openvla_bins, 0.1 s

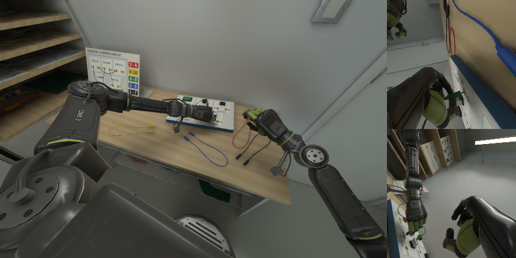R 205 -37 507, -37 -29 88, -56 -70 -46, 9, tips 17 30 106, 18 65 107, 6 43 74, -10 40 66, -22 39 59. L 89 -74 710, 45 -18 88, -86 -35 36, 1, tips 18 -34 107, 18 -56 108, 7 -44 65, -10 -43 57, -21 -42 52. Base. Head 26 48. Camera 537, 0 -67 -74

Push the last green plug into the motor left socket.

128 128 128 128 128 128 25 128 128 128 128 128 128 128 128 128 128 128 128 128 128 128 129 128 128 128 128 128 0 128 128 128 128 128 128 128 128 128 128 128 128 128 128 128 128 128 128 128 128
